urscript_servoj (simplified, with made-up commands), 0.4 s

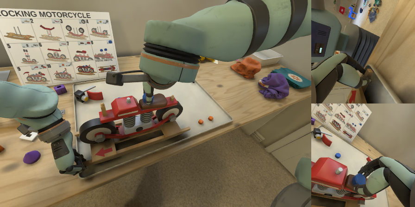R joints 152 71 -111 134 -123 95 -96, 467 -157 201, 1 1 -100, 92 -38 0, 24, tips 12 21 104, 20 57 105, 5 57 105. L joints 137 38 -136 102 -165 -68 -145, 415 52 32, -1 -34 -94, 100 -2 0, 0, tips 13 -31 104, 13 -49 105, 5 -38 53. Torso joints 114. Base. Head -25 31. Camera 237 -39 452, 58 -37 -73, -41 -90 13
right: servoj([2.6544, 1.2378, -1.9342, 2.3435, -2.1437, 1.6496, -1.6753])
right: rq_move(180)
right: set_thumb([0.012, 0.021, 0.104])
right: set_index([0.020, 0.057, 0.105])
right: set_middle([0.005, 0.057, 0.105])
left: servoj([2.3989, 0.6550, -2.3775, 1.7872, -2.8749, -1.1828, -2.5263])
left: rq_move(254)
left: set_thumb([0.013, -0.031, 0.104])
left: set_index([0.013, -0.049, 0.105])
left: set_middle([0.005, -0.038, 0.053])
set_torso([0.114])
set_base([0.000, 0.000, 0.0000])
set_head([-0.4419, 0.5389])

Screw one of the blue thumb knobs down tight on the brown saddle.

right: servoj([2.6553, 0.9866, -1.9610, 2.1152, -1.9993, 2.0213, -1.2957])
right: rq_move(226)
right: set_thumb([0.014, 0.037, 0.100])
right: set_index([0.019, 0.049, 0.103])
right: set_middle([0.005, 0.050, 0.102])
left: servoj([2.4015, 0.6570, -2.3776, 1.7905, -2.8754, -1.1816, -2.5264])
left: rq_move(255)
left: set_thumb([0.014, -0.047, 0.098])
left: set_index([0.016, -0.034, 0.098])
set_base([0.000, 0.000, 0.0003])
